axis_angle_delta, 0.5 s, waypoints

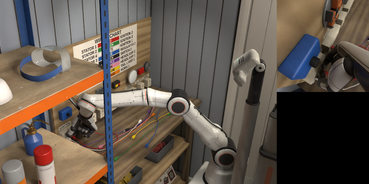R 769 318 52, 41 43 -80, 15 -90 -40, 0, tips 23 51 156, 27 77 153, 9 64 89, -14 61 80, -31 60 72. Base. Camera -291 1284 1011, 50 -74 -45, -83 -56 1

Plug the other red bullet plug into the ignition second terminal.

position: 0.2 0.1 -0.1; rotation: -0.25 -0.29 0.92 0.6; thumb: 0.5 2.3 -1.3; index: 0.3 -1.6 -0.8; middle: 0.0 0.0 0.0; ring: 0.0 0.0 0.0; little: 0.0 0.0 -0.1
base: 0.0 0.0 0.0
